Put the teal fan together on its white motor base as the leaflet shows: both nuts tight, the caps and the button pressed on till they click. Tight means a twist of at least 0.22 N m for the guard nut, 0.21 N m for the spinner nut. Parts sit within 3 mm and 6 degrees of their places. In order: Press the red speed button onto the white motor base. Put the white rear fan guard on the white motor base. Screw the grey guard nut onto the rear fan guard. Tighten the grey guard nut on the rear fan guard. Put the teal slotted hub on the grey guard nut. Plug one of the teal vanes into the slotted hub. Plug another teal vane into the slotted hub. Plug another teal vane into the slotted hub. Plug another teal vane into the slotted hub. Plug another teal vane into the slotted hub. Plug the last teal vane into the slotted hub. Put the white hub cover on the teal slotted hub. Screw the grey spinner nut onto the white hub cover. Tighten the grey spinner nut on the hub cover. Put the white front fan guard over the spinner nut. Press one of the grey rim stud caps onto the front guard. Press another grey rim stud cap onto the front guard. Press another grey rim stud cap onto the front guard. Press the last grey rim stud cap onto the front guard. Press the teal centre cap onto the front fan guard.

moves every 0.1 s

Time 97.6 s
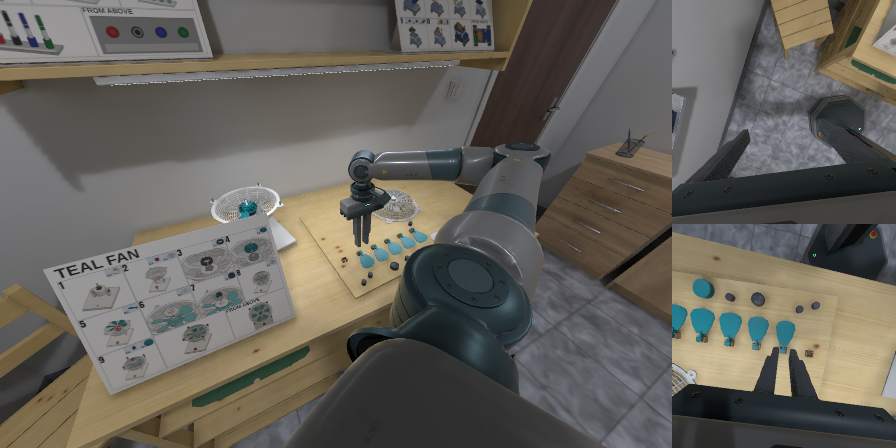C540 R522634383505600492412500452019e599556363 L358557164500600500556500583128e412506100 E444540

R500504499
hold
hold
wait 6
R501505499
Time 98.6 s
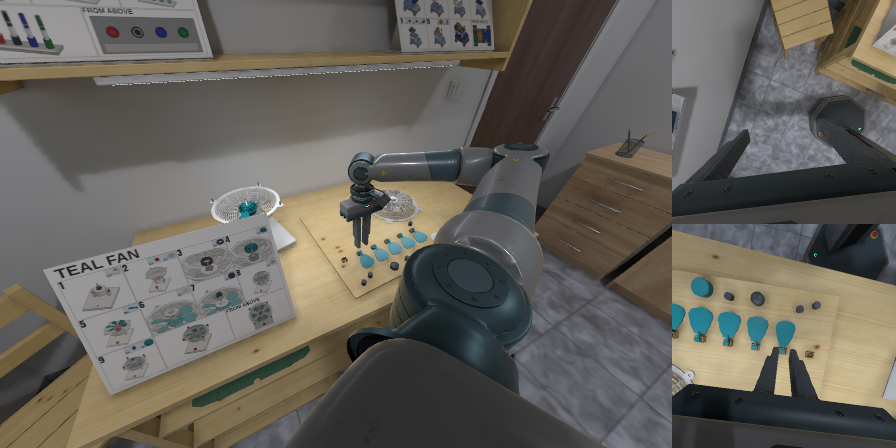C540 R522635383505600492413500451019e599556363 L358557164500600500556500583128e412506100 E444540

R502512499
R503518499
R502521500500500501500
R502519500
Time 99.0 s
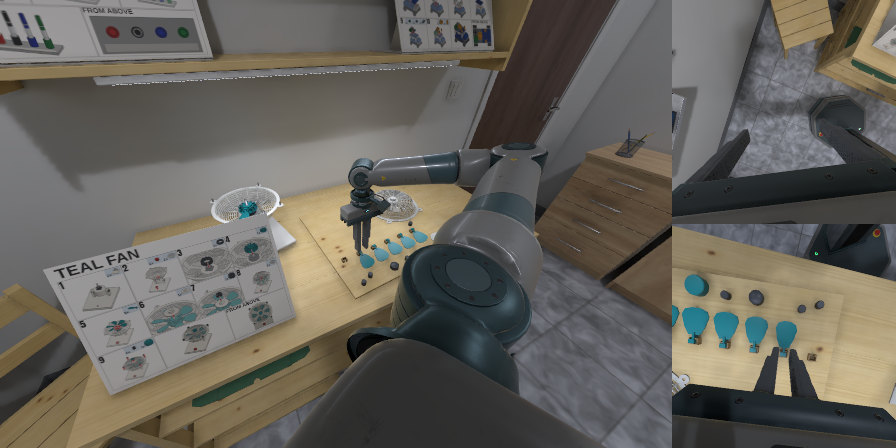C540 R523640383505600492413500451019e599556363 L358557164500600500556500583128e412506100 E444540

R501517499
R501511499
R500507499
hold
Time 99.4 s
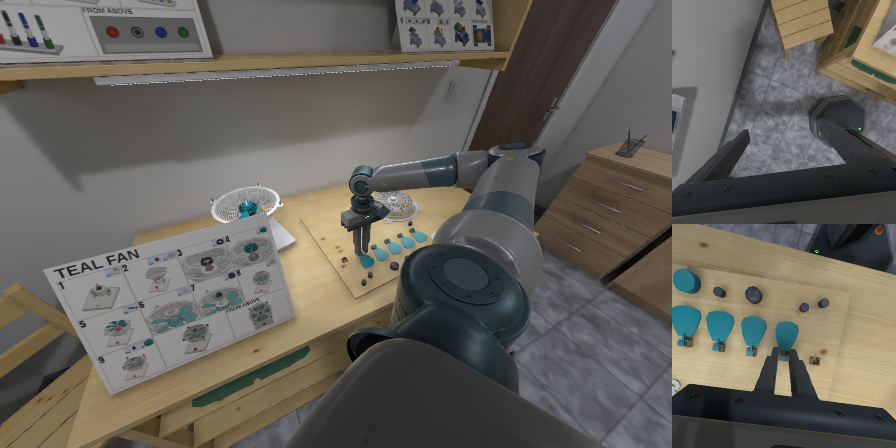C540 R523644383505600491413500451019e598556364 L358557164500600500556500583128e412506100 E444540

R501501500500500500481
R501500500
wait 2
R501499499
R501493499
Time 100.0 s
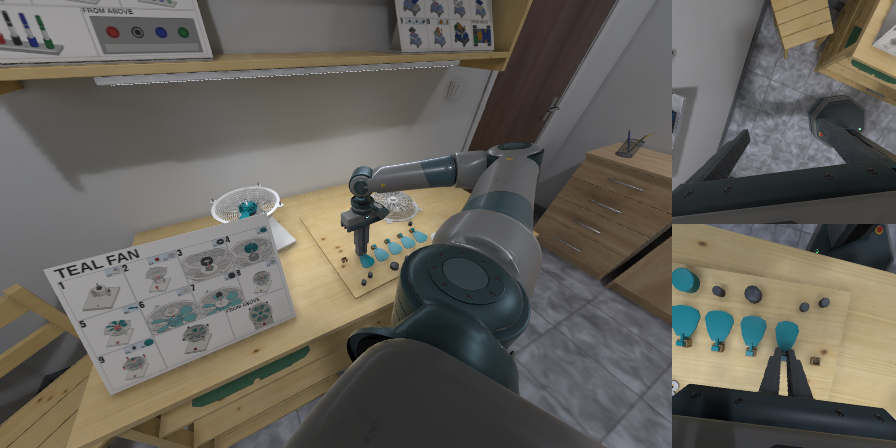C540 R523645383505600491413500451011e598556364 L358557164500600500556500583128e412506100 E444540

R500486500
R497474501
R491465502500501500500
R479458504500505500500
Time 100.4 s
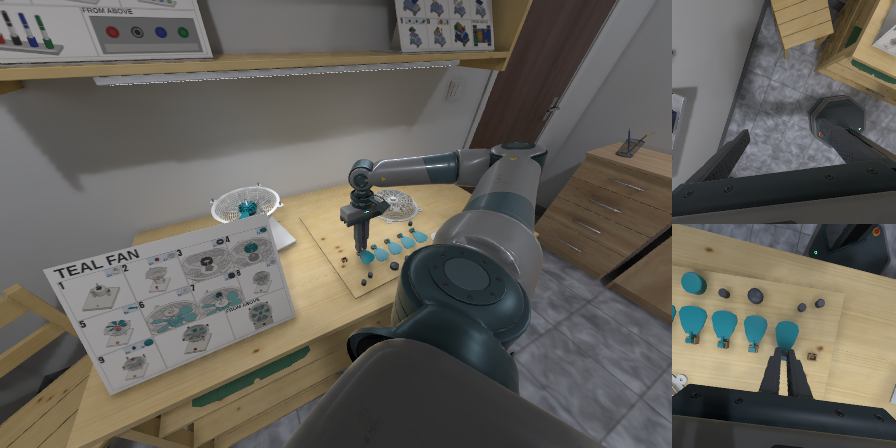C540 R522638383504600492412500452011e598555363 L358557164500600500556500583128e412506100 E444540

R466455507500511499500
R452454512500518499500
R441455515500524498500
R435456515499528498500
